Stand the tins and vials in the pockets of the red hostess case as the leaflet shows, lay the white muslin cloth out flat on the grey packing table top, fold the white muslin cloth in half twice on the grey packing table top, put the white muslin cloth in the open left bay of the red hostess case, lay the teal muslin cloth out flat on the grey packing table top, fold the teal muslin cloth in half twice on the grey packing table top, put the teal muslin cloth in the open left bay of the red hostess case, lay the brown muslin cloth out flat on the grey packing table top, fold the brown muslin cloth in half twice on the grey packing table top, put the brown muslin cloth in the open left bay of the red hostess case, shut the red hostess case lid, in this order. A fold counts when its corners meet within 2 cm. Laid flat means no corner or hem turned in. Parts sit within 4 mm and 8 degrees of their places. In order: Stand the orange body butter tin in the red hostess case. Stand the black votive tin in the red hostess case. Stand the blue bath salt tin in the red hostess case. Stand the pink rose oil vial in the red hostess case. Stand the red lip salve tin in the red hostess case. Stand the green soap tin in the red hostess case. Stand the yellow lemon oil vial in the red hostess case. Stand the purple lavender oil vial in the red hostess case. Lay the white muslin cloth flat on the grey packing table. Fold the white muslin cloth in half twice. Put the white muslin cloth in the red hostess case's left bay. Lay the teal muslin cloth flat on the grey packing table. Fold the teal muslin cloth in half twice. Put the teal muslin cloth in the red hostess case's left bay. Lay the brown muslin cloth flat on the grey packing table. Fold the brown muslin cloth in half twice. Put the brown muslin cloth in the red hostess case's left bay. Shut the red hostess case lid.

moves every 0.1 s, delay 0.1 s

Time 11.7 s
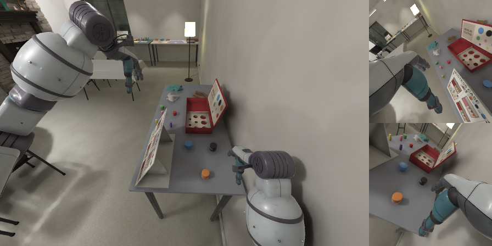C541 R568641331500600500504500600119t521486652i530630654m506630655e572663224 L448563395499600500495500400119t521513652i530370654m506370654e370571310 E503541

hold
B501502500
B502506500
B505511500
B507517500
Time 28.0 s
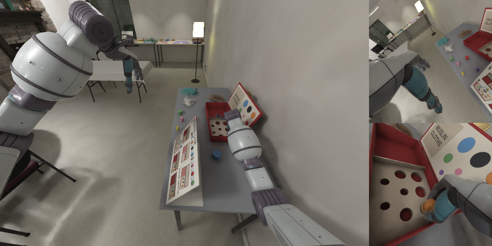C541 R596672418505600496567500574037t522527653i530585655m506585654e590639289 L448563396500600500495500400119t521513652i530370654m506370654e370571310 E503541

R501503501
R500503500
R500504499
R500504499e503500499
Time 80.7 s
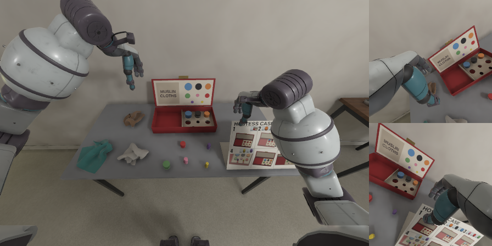C548 R571603356500600502506498600060t521518653i530598655m505598655e631626272 L454573382499600501494501400085t522495653i530390655m506389654e367576304 E500548

R509499500e516489493 L526530477499504500500t500489500i500511500m500511500
R508499500e516488493 L526529478500504500500t500495500i500502500m500501500
R508499500e516488493 L525530478500503499500t500501500i500500499m500501500
R508499500e516488493 L525530478500503499500t499500500i500501500m500502500
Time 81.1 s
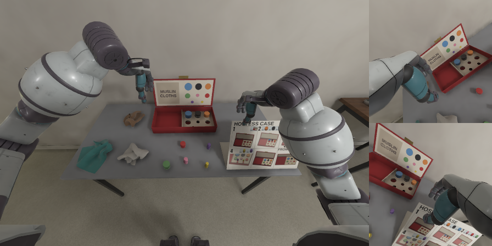C548 R575603356500600502506498600060t521518653i530598655m505598655e638621269 L465586372499600501489501401066t522485653i530399655m506398654e369583302 E500548

R508499501e515487492 L525532479499503500500t500499500i500501500m500501500
R509500501e515487492 L524532480499504500500t500489500i500507500m500503500
R509499501e515487492 L524532480500504500500t500499500i500501500
R509500500e515488492 L523535480500503500500t500498500i500502500
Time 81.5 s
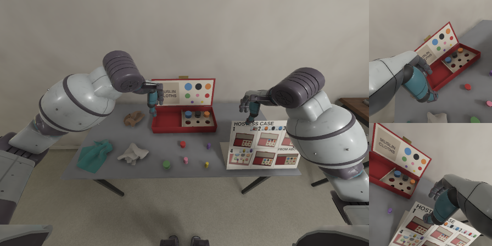C548 R578603357500600502506498600060t521518653i530598655m505598655e645616266 L474597365500600500484500401063t521483653i530400655m506400655e372590301 E500548

R508498500e511491493 L523533480500503500500t500502500i500499500
R508499500 L523534480499503500500
R508500500 L523534481500503500500
R508500500 L522535482500503500500
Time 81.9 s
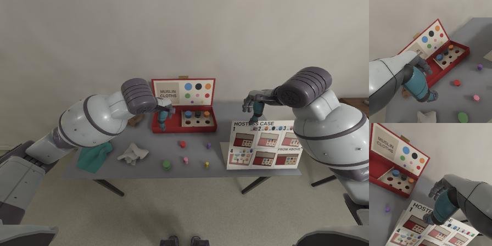C548 R582602356500600502506498600060t521518653i530598655m505598655e649612263 L485613354500600500479500402060t521482653i530402655m506402655e376599298 E500548

R508500500 L522536482500504500500
R508499500 L521536483500504499500
R508499500 L521536483500503499500
R508499500 L520537483500503500500e509518491
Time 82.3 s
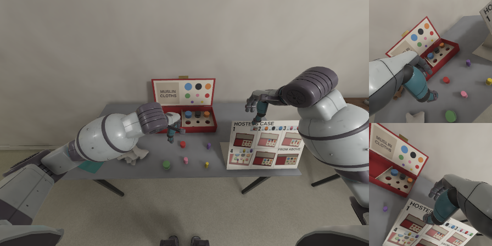C548 R585602356500600502506498600060t521518653i530598655m505598655e651611261 L494627348500600500475500403060t521482653i530402655m506402655e380609295 E500548

R509500500 L519539484500503500500e508517491
R509500500 L518539486500503500500e508518489
R508500500 L518540486500503500500e509519487
R508498500 L517538487500503500500e508517487
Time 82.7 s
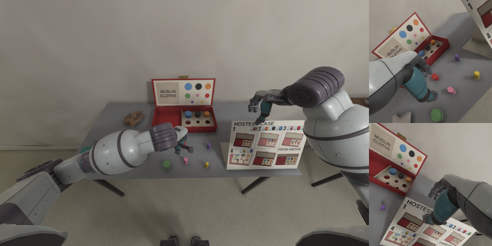C548 R589602356500600502506498600060t521518653i530598655m505598655e653610258 L503645340500600500470500405060t521482653i530402655m506402655e384617291 E500548

R507500500 L514534488e507515488
R506501500 L511528491500502499500e505513490
R504499500 L508520494e503508493
R502500500 L505515496500501500500
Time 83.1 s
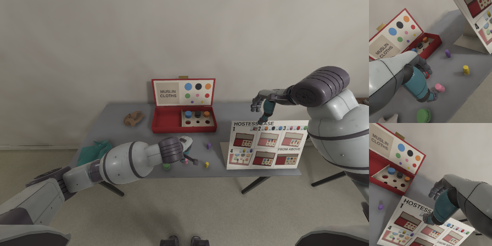C548 R592602356500600502506498600060t521518653i530598655m505598655e654609256 L509659335500600500467500406060t521482653i530402655m506402655e388623286 E500548

L503507498
R501500500
hold
hold
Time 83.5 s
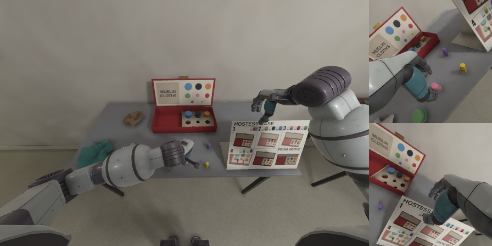C548 R593601356500600502506498600060t521518653i530598655m505598655e654609256 L510662334500600500466500406060t521482653i530402655m506402655e389625285 E500548

L499502500t500498500i500502500m500502500
L499504500t500495500i500505500m500505500
L500507500m500505500
L500510501t500495500i500505500m500505500
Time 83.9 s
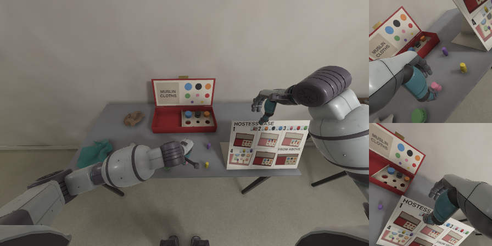C548 R593601356500600502506498600060t521518653i530598655m505598655e654609255 L510663335500600500466500406054t521479653i530405655m506405655e388625285 E500548

L500513501t500496500i500505500m500505500
L500514501t500496500
L499513500t500495499i500503499
L499510500t500499500i500501500
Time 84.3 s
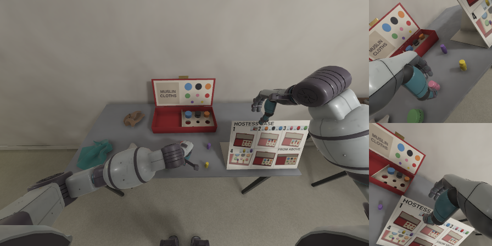C548 R593601356500600502506498600060t521518653i530598655m505598655e654609256 L510668335500600500466500406043t522474653i530410655m506411654e389626283 E500548

L500507500
L500505500t500501500
L500503500
hold
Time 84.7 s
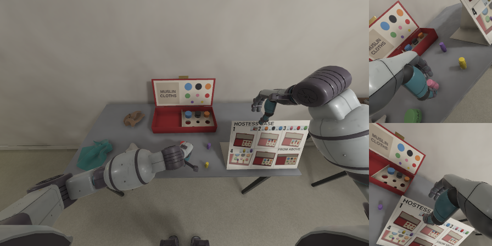C548 R593601356500600502506498600060t521518653i530598655m505598655e654609256 L510671335500600500466500406042t522473653i530411655m506411654e388627281 E500548

hold
Lt500499500i500502500m500502500
Lt500495500i500505500m500505500
Li500505500
Li500505500m500505500
Lt500497500i500505500m500505500
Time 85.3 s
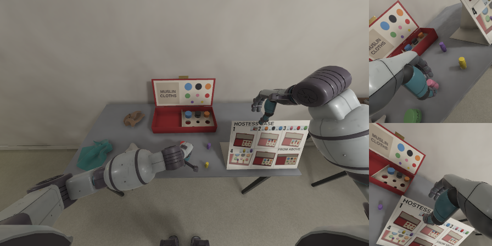C548 R593601356500600502506498600060t521518653i530598655m505598655e654609256 L510671335500600500466500406034t522470653i530415655m506415654e388627281 E500548

Lt500497500i500505500m500505500
Lt500496500i500505500m500505500
Lt500496500i500505500m500505500
Lt499496500i500505500m500505500
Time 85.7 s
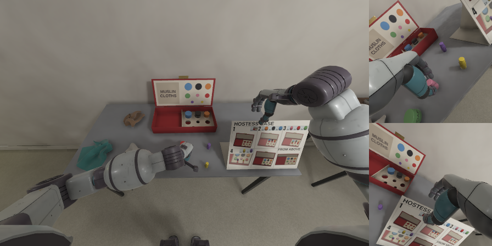C548 R593601356500600502506498600060t521518653i530598655m505598655e654609256 L510671335500600500466500406025t522466653i530421655m506421655e388627281 E500548

Lt499496500i500505500m500505500
Lt500496500i500505500m500505500
Lt500501500i500501500m500505500
Lt500498499i500502499m500501499
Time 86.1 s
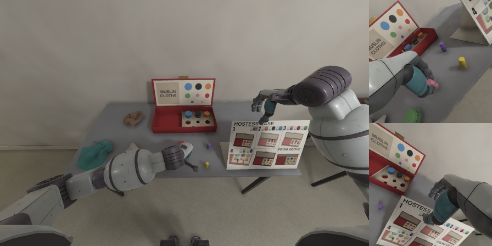C548 R593601356500600502506498600060t521518653i530598655m505598655e654609256 L510671335500600500466500406016t521463653i530426655m506427655e388627281 E500548

Lt501493498i500504498
hold
hold
L500494500t500494499m500502499
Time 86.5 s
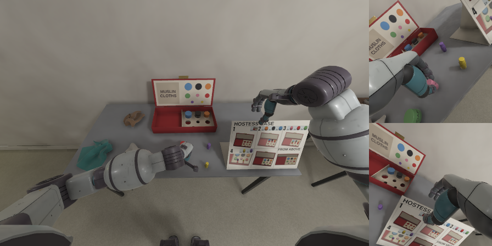C548 R593601356500600502506498600060t521518653i530598655m505598655e654609255 L510671335500600500466500406015t521462653i530427654m506427654e388627281 E500548

L500487500
L500479500e499493509
L501473501e500492512
L503468509500501500500i500504499e504491517
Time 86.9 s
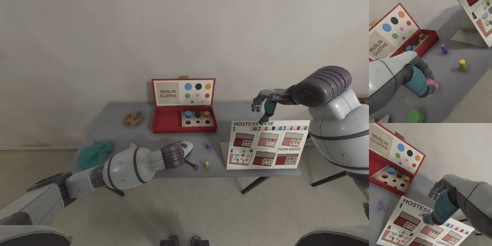C548 R593601356500600502506498600060t521518653i530598655m505598655e654609256 L510668335500600500466500406015t521462653i530427654m506427654e388626283 E500548

L505468516t501494499i500505499e508491521
L508472525500501500500t501493499e511490524
L510479531500502500500t501493498e513490524
L511486535t501492498i500506498m500503499e514491523
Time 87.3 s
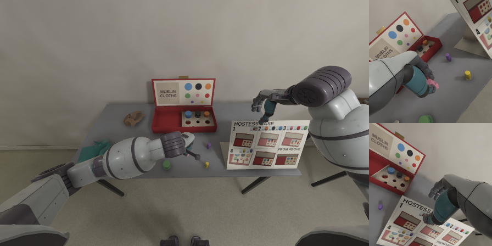C548 R593601356500600502506498600060t521518653i530598655m505598655e654609256 L511655340500600500465500406015t521462653i530427655m506427654e391622291 E500548

L511491537500501500500
L511493538500501500500
R500500500 L511494538t501492498
L511496538500501499500
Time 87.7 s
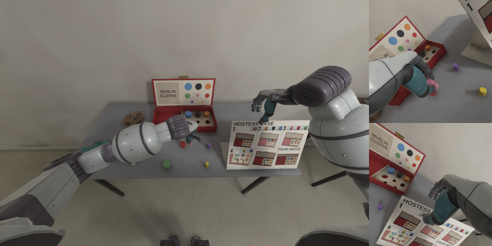C548 R593601356500600502506498600060t521518653i530598655m505598655e654609256 L516649357500600500463500407014t521461653i530427655m506427654e398619301 E500548

L511497538501502499500i499506498e515492517
L511497538e515491518
L512498538501501500500e517492517
L511500538e518493515
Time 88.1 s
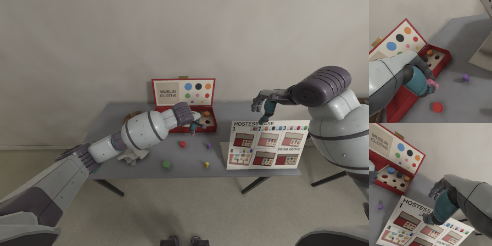C548 R593602356500600502506498600060t521518653i530598655m505598655e654609256 L521648371500600500461500408014t521461653i530427655m506427654e405615309 E500548

L511499538501501499500e518493515
L511501537e518493514
L511502538501501499500
L512501538501501500500
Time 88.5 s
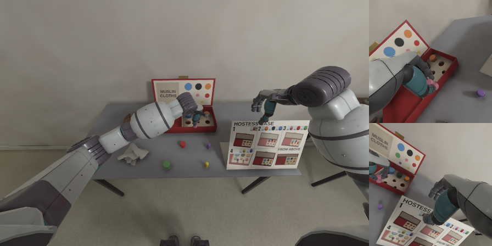C548 R593602356500600502506498600060t521518653i530598655m505598655e654609256 L526648390500600499460499408014t521461653i530427655m506427654e413612315 E500548

L511503537501501500500
L511505537
L511508537501501499500
L509517531
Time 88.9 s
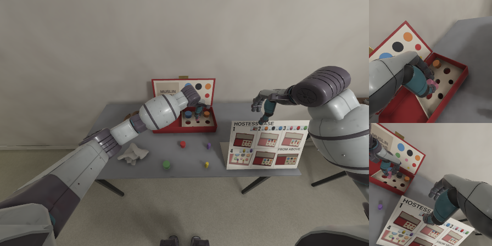C548 R593602356500600502506498600060t521518653i530598655m505598655e654609256 L531649404500600499459499409014t521461653i530427655m506428654e423609322 E500548

L507526523501500500500e516501504
L504529512
L501526505
L499521500
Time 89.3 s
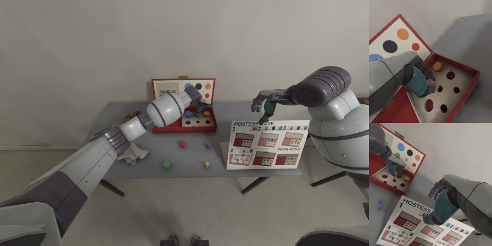C548 R593602356500600502506498600060t521518653i530598655m505598655e654609255 L535658416500600499458499409014t521461653i530427655m506428654e431608324 E500548

L499514499
L500508499
hold
hold
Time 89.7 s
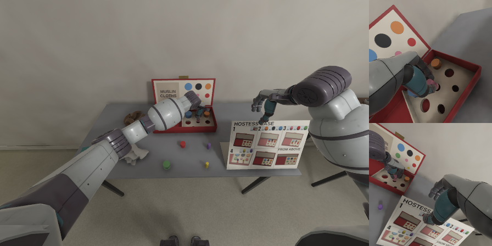C548 R593601356500600502506498600060t521518653i530598655m505598655e654609256 L534664417500600500458500409014t521461653i530427655m506428654e432611322 E500548

hold
L499501500
L499502500
L499503500
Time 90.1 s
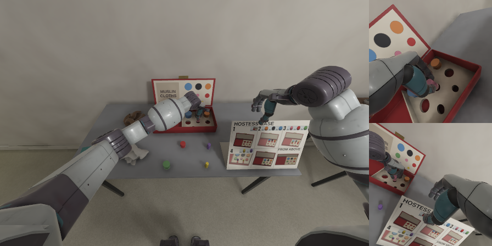C548 R593602356500600502506498600060t521518653i530598655m505598655e654609256 L534665417500600500458500409014t521461653i530427655m506428654e432611322 E500548

L500504500
L500505500
L500505500
hold
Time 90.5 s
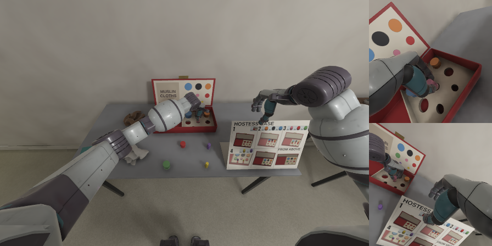C548 R593602356500600502506498600060t521518653i530598655m505598655e654609255 L534667416500600500458500409014t521461653i530427655m506428654e432612322 E500548

hold
hold
L500503500
L500505500
L500506499
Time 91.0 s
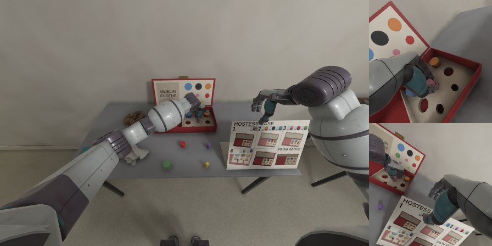C548 R593601356500600502506498600060t521518653i530598655m505598655e654609256 L534668417500600500458500409014t521461653i530427655m506428654e432612321 E500548

L500504500
hold
L500501500
hold
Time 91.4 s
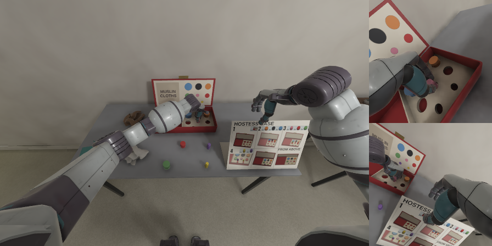C548 R593601356500600502506498600060t521518653i530598655m505598655e654609255 L534669417500600500458500409014t521461653i530427655m506428654e433613321 E500548

hold
Lt500494499i500505499m500501500
L500501500t500498500i500502500
Lt500501500i500499500m500499500
hold
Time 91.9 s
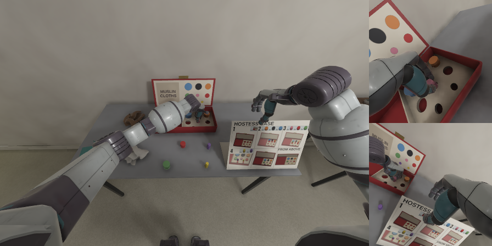C548 R593601356500600502506498600060t521518653i530598655m505598655e654609255 L534670417500600500458500409015t521462653i530427655m506427654e433613321 E500548

Lt500501500m500499500
Li500499500m500498500
Lt500503500i500497500m500496500
Lt501506500i500491500m500491500
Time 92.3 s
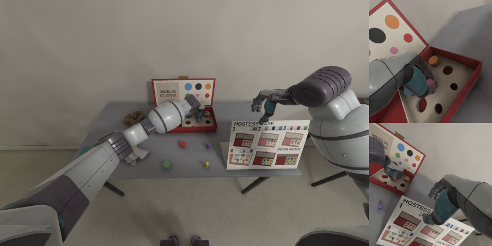C548 R593602356500600502506498600060t521518653i530598655m505598655e654609255 L534670416500600500458500409017t521464653i530425655m506426654e433613321 E500548

Lm500489500
L500500500t500502500i500495500m500489501
Lt500499500m500490501
hold
